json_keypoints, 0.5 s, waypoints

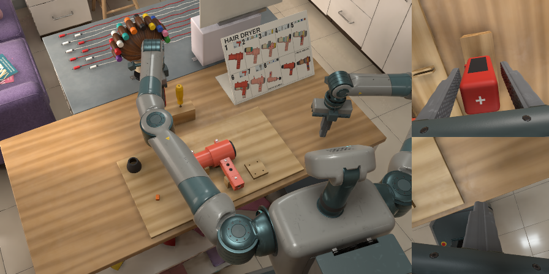R 461 -243 179, 0 0 -100, -34 -94 0, 0. L 820 294 157, 0 0 -100, 100 6 0, 68. Base. Camera -367 462 1502, 57 -17 -80, -29 -96 0
{"right": {"points": [461.5, -243.0, 298.6, 464.5, -233.2, 178.6, 457.6, -252.0, 178.6]}, "left": {"points": [820.0, 295.0, 277.3, 863.4, 297.1, 157.2, 775.8, 291.7, 157.5]}, "base": [0.0, 0.0, 0.000]}

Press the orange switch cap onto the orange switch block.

{"right": {"points": [461.8, -242.8, 298.6, 464.8, -233.1, 178.6, 457.9, -251.9, 178.6]}, "left": {"points": [814.7, 295.8, 354.2, 856.6, 297.4, 234.0, 771.9, 293.0, 234.4]}, "base": [0.1, 0.1, 0.000]}
